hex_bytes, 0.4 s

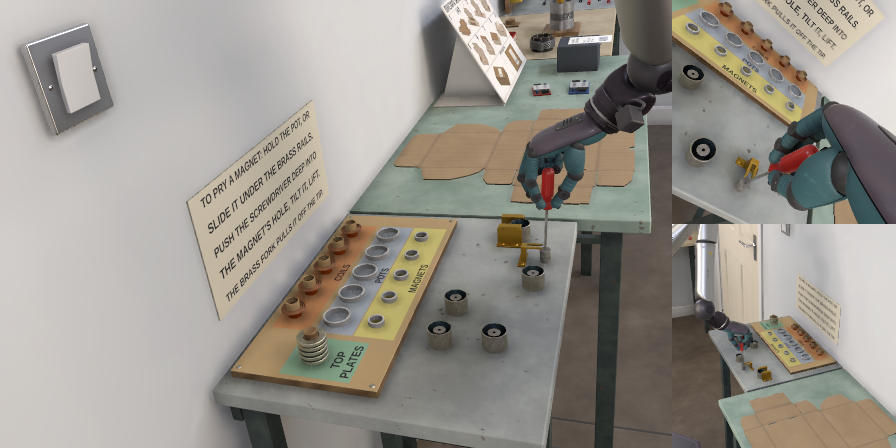R 251 456 904, -10 99 7, -92 -12 36, 6, tips 15 37 124, 24 56 125, 6 59 125, -10 40 61, -21 40 56. Base. Camera 554, -7 44 89, 99 15 0

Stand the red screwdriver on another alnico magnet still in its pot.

7FC8787FF800800800FFF8087ED80B80080D80B8008008008008017EC7F68077F2800800800
